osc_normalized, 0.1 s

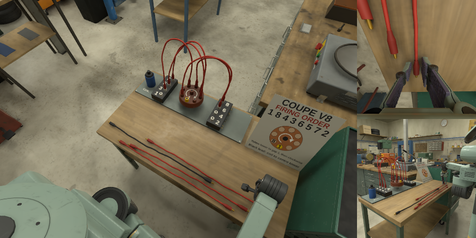R 548 -464 22, 1 -21 -98, 100 0 1, 24. Base. Camera 320 -214 851, 42 27 -86, 53 -85 -1

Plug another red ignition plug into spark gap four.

[0.000, 0.000, 0.000, 0.000, 0.000, 0.000, 1.00, 0.000, 0.000, 0.000]
